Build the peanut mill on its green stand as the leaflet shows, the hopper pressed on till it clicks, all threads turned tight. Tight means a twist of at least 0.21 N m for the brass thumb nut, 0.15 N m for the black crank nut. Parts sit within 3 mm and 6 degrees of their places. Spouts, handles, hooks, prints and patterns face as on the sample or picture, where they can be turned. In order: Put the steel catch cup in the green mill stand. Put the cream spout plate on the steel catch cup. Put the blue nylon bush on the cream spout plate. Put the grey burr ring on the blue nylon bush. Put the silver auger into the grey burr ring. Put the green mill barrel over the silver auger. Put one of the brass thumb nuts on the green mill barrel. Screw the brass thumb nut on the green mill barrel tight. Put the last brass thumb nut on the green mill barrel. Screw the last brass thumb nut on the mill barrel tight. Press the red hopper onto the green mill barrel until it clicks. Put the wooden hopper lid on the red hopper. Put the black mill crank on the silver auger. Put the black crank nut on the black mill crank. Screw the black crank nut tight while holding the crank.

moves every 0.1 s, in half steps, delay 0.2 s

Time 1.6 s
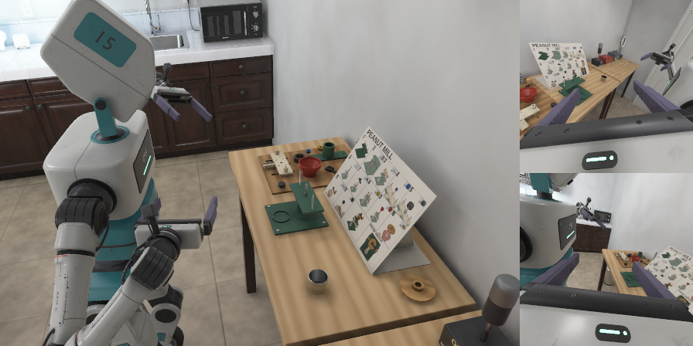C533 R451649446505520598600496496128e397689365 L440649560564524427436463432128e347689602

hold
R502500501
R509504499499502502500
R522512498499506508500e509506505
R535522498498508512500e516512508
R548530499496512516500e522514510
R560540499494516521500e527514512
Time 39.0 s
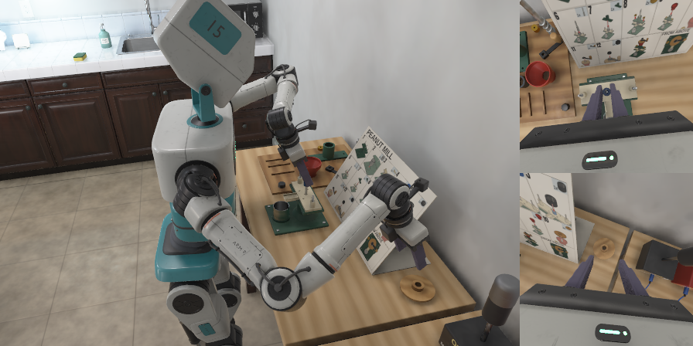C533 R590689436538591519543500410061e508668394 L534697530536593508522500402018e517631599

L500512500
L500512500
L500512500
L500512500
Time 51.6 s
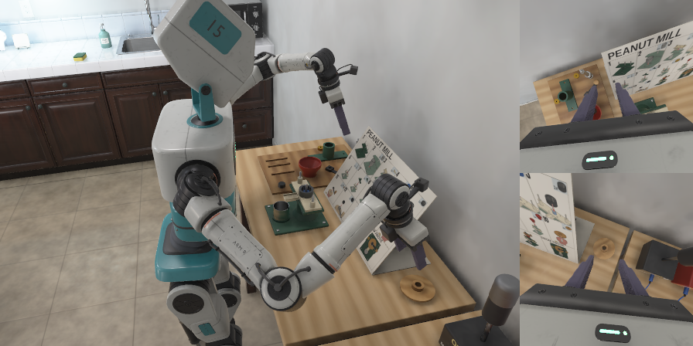C533 R590689436538591519543500410061e508668394 L572666572535593500502500400044e499628623

L563498569502510496500
L554530559501508498500
L541564543501504498500
L525582528
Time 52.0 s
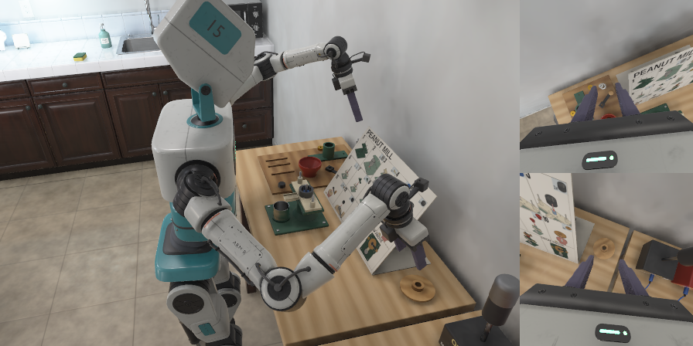C533 R590689436538591519543500410061e508668394 L584665586537593498496500400044e499629623

L510580513
L501564503
L500542500
L501522498
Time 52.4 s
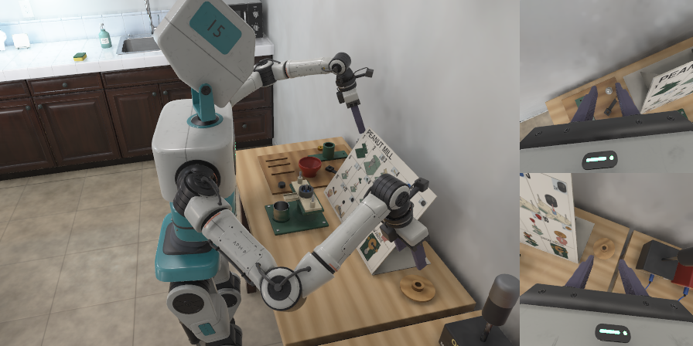C533 R590689436538591519543500410061e508668394 L589681591537593498495500400044e499636625

L500508500
hold
hold
hold
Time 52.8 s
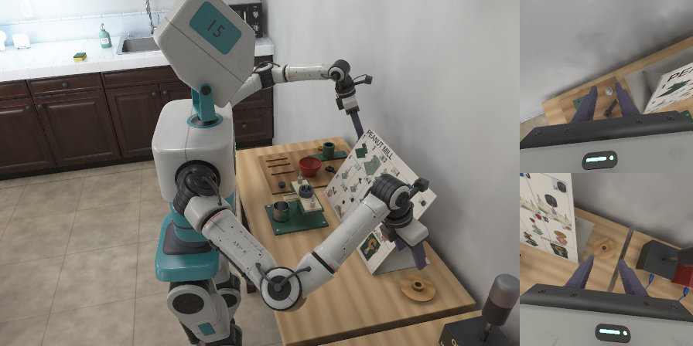C533 R590689436538591519543500410061e508668394 L589685591537593498495500400044e498639626

hold
L501516498
L499532497
L499546497
L498550499
L500552500e496516505
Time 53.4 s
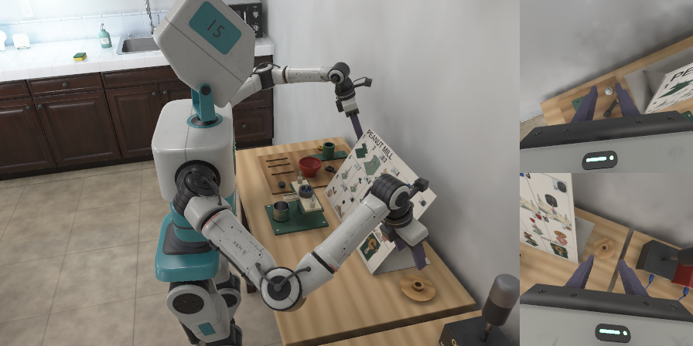C533 R590689436538591519543500410061e508668394 L589689590537593498495500400044e498640627

L500554500e499512502
L500550500
L500544500500500500460
L500530500500500500460
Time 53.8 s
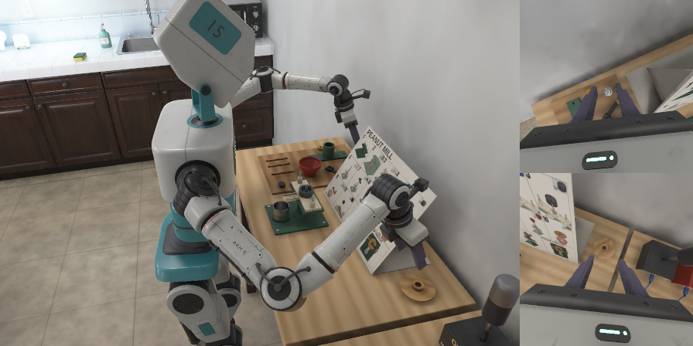C533 R590689436538591518543500410061e508668394 L589700590537593498495500400044e498643627

L500518500500500500460
L500508500500500500460
L500502500500500500480
hold
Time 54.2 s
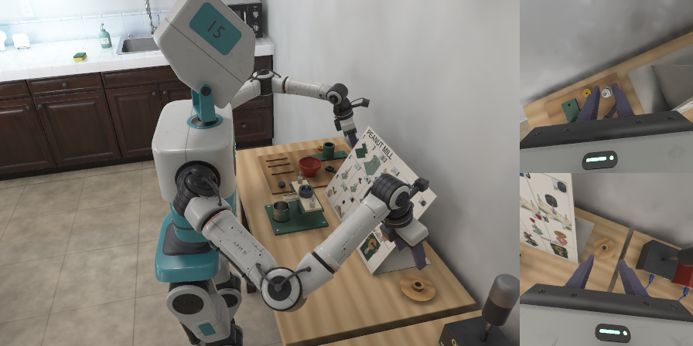C533 R590689436538591519543500410061e508668394 L589707590537593498495500400020e498646628

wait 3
L500482500
L500456500
L500422500
L500400500
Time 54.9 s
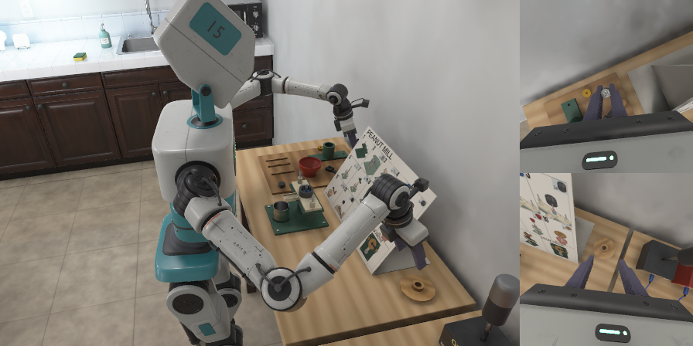C533 R590689436538591518543500410061e508668394 L588705590537593498495500400016e498645628

L499390497
L498388495
L490390487
L478396474
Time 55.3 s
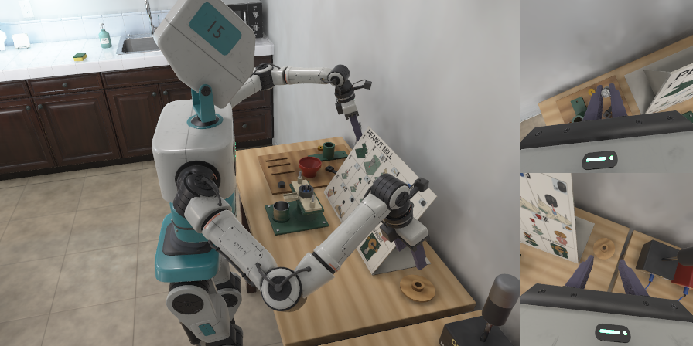C533 R590689436538591518543500410061e508668394 L588687590537593498495500400016e498639626

L460414456
L446434437501502498500e493464495
L435462426500502500500e492472499
L430484422
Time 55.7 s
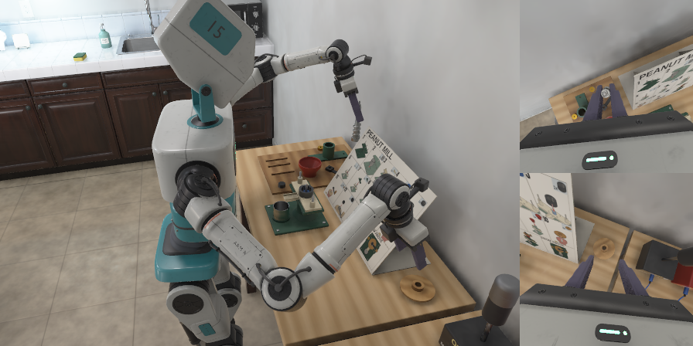C533 R590689436538591518543500410061e508668394 L583665585537593498495500400016e499630623

L427500419
L428506417
L426506416
L426506416
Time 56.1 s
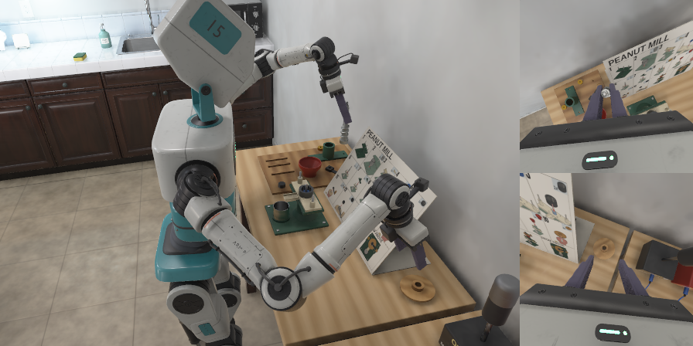C533 R590689436538591519543500410061e508668394 L569660568538593498494500400016e498625623

L426506416
L428508417499502502500
L427514419e520472461
L430522422e523474455
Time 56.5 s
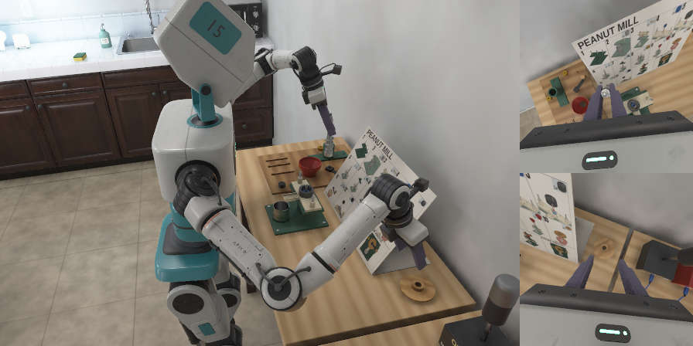C533 R590689436538591518543500410061e508668394 L553662550538593498494500400016e502622618

L441534433
L455542447
L473540470
L489528489
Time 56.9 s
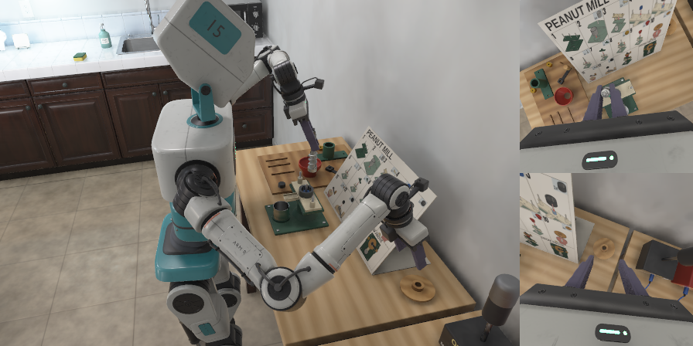C533 R590689436538591518543500410061e508668394 L538667533537593498493501400016e507617608

L498514499
hold
hold
hold
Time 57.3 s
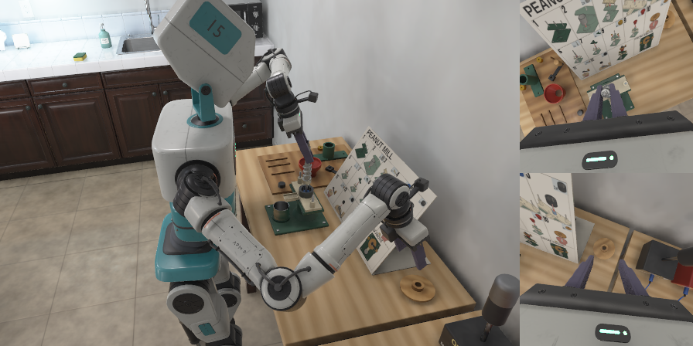C533 R590689436538591518543500410061e508668394 L534674529537593498493500400016e510619605

hold
L500500500
L500502500501496498500
L500506500
L501508498
L500510500
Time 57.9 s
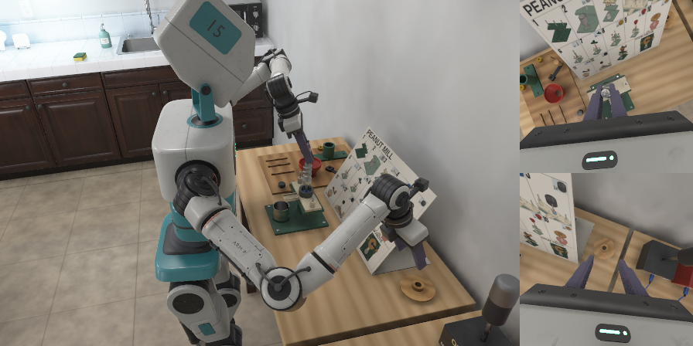C533 R590689436538591518543500410061e508668394 L535674529537593498494500400016e510619605

L500510500
L500508500
L500508500
L500510500
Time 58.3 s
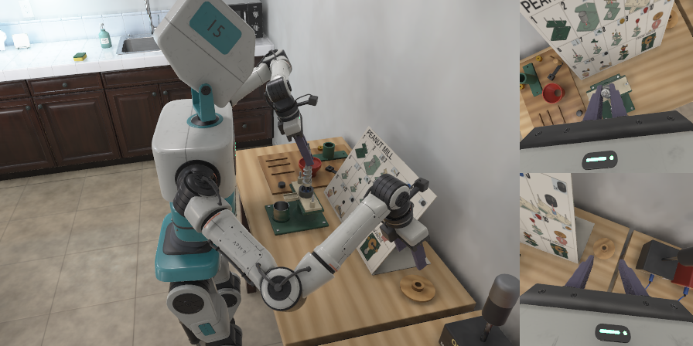C533 R590689436538591518543500410061e508668394 L535676529537593498495500400016e510620605

L500510500
L500510500
L500510500
L500508500
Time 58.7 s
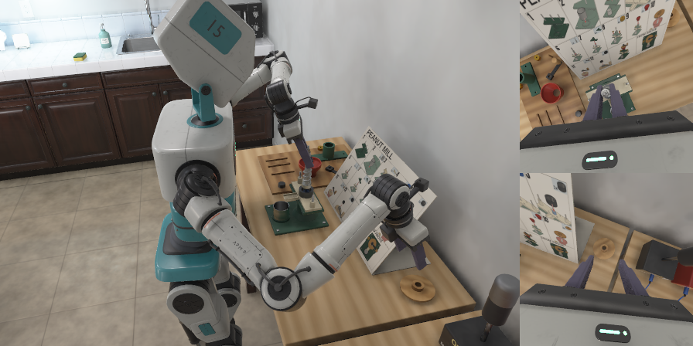C533 R590689436538591519543500410061e508668394 L535678529537593498495500400016e511621605

L500508500
L500510500
L500510500
L500510500
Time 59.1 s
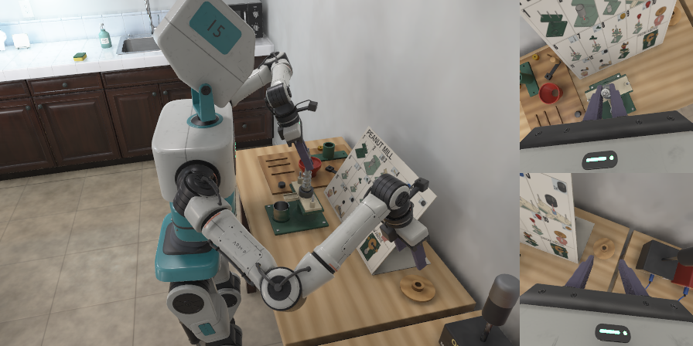C533 R590689436538591519543500410061e508668394 L535681529537593498495500400016e511622605

L500510500
L500506500
hold
hold
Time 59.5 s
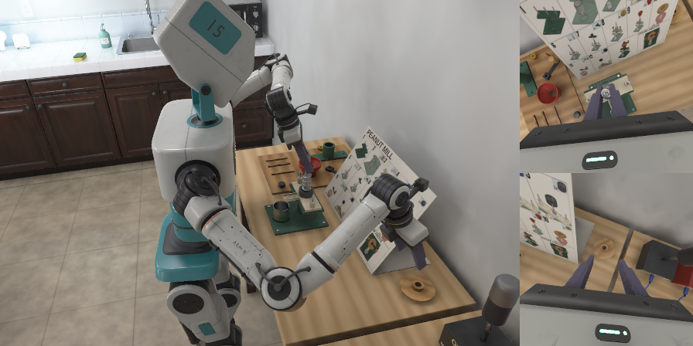C533 R590689436538591519543500410061e508668394 L535683529538593498495500400016e511623605

L500502500500500500514
hold
hold
hold
L500488500
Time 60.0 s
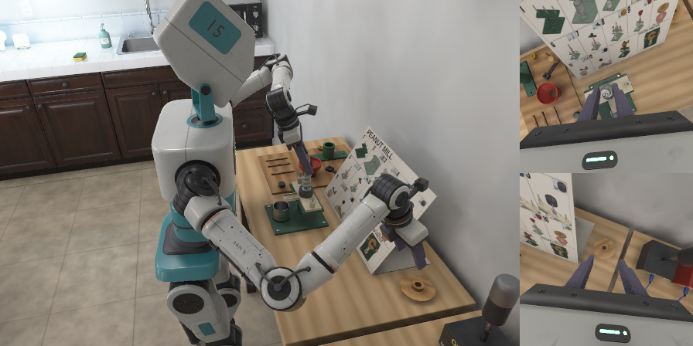C533 R590689436538591519543500410061e508668394 L535684529538593498495500400030e512623605

L498470499500498500500
L500444500500494500500
L503418503500492500500
L507408516500488500540
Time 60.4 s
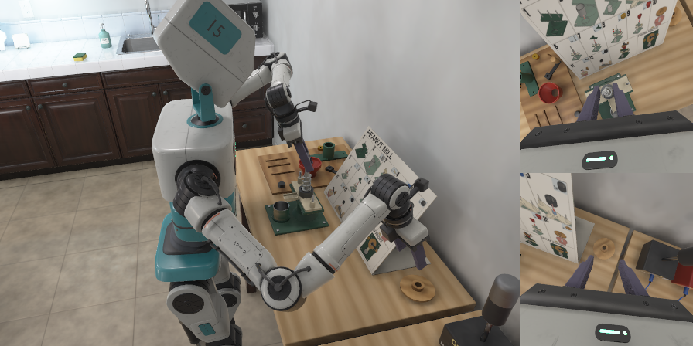C533 R590689436538591518543500410061e508668394 L534679529538593499496500400030e511622605

L510414534500486500540
L518440557500484500540
L527476578500482500540e467502549
L530512590500484500540e464522561
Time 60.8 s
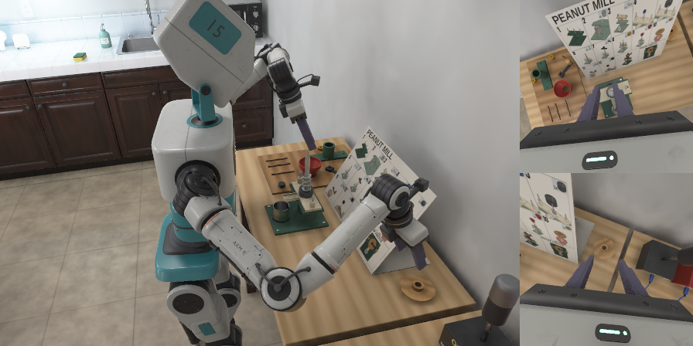C533 R590689435538591519543500410061e508668394 L536661534538593502505500400030e507614605

L531534593500486500523
L531548593500488500500
L531552593503488499500
L530554590503488499500
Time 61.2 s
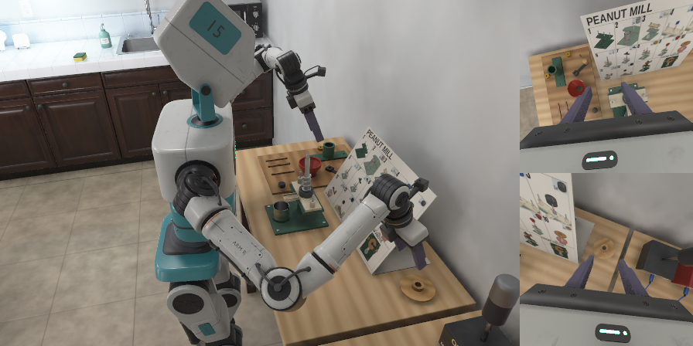C533 R590689436538591519543501410061e508668394 L543664553537593506517499401070e500619618

L530552590500488500500
L532552591500488500500
L532552591500488500500
L530554590500488500500e457532532
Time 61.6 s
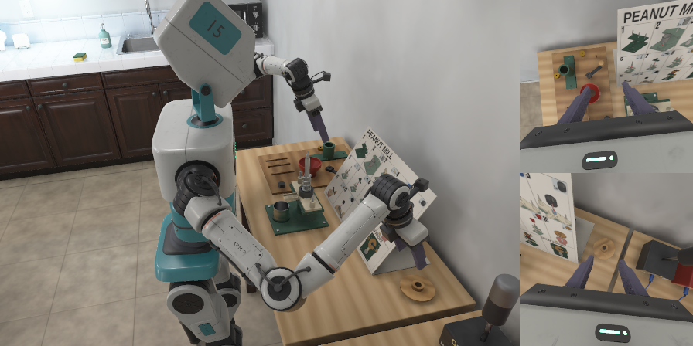C533 R590689436538591519543501410061e508668394 L550676574536593509525500403077e491629630

L530552590501490498500e459528526
L530552590503490499500e466524521
L530552592502488501500
L530552590500486500500
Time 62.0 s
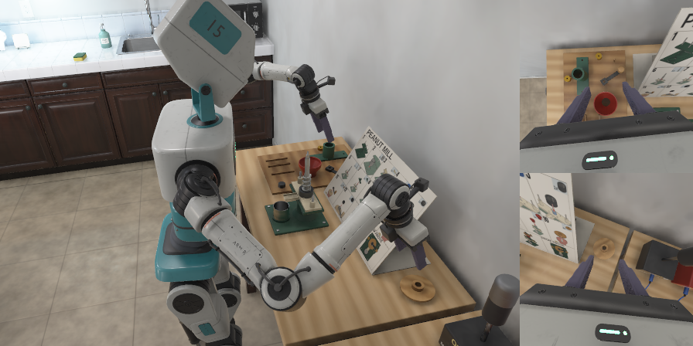C533 R590688436538591519543501410061e508668394 L556687593535593512533500406077e482637637

L529556587501486498500
L527556582501488498500
L523554570501492498500
L516546550
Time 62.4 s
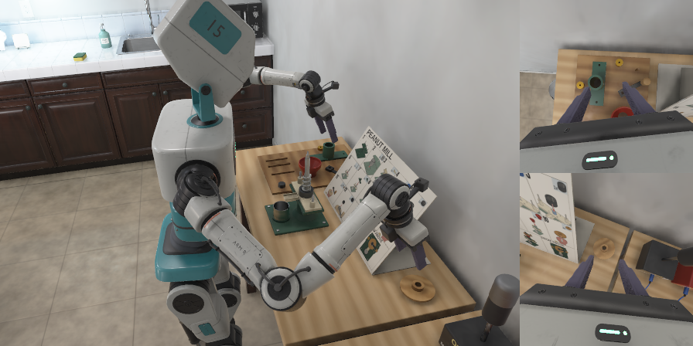C533 R590689436538591519543500410061e508668394 L563699613533593516542500409077e476642640

L509532525
L503518508
L500508500
L501502498500498500500
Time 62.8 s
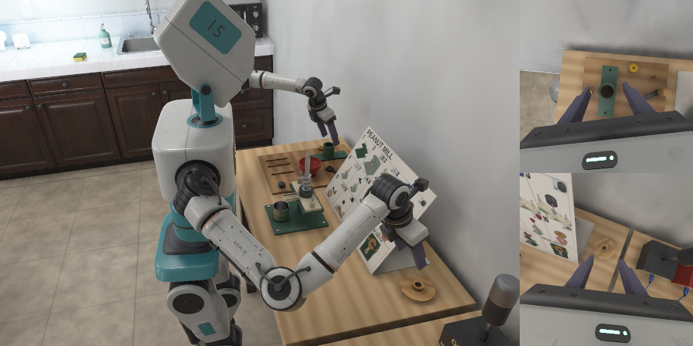C533 R590689436538591518543500410061e508668394 L566708622534593516544500410077e475645641

hold
hold
hold
L500518500
L500538500
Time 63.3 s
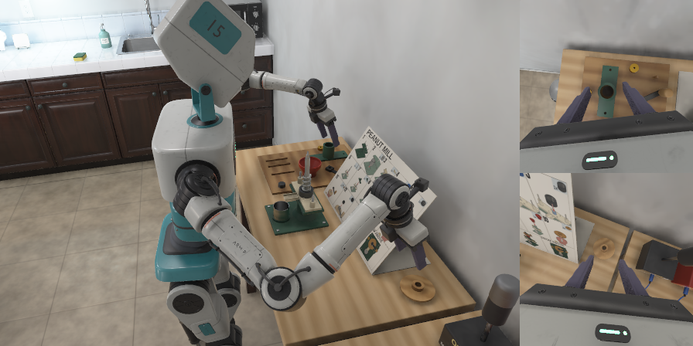C533 R590689436538591518543500410061e508668394 L566709622533593517545500411077e475646641

L500550500
L500550500500500500460
L500538500500500500460e504502500
L501522498500500500460
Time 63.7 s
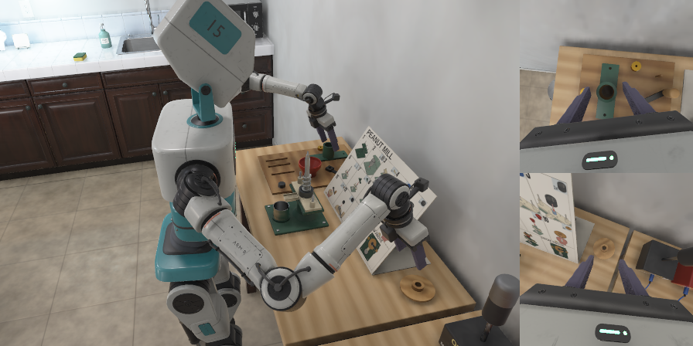C533 R590689436538591519543500410061e508668394 L566716622533593517545500411077e475647641

L501508498
L498502499500500500460
L500500500500500500490
L500500500500500500490
